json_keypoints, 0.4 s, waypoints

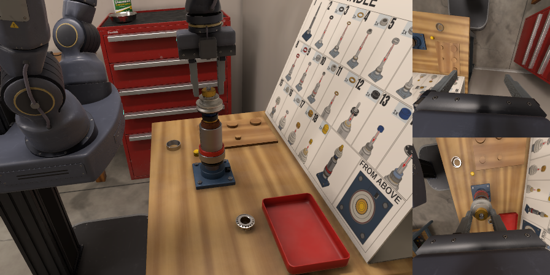R 413 -226 234, 0 0 -100, 100 -3 0, 42. L 452 184 342, 0 0 -100, 0 100 0, 110. Base. Camera 337 -831 481, 9 85 -52, 99 -14 -5
{"right": {"points": [412.9, -225.9, 353.9, 382.4, -225.0, 233.8, 444.2, -227.1, 234.0]}, "left": {"points": [451.8, 184.5, 461.7, 451.6, 249.5, 341.7, 451.6, 119.5, 341.7]}, "base": [0.0, 0.0, 0.000]}

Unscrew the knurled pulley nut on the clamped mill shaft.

{"right": {"points": [413.5, -225.1, 354.5, 402.8, -224.9, 234.5, 424.6, -225.6, 234.5]}, "left": {"points": [451.8, 184.7, 461.6, 451.7, 249.7, 341.6, 451.7, 119.7, 341.6]}}
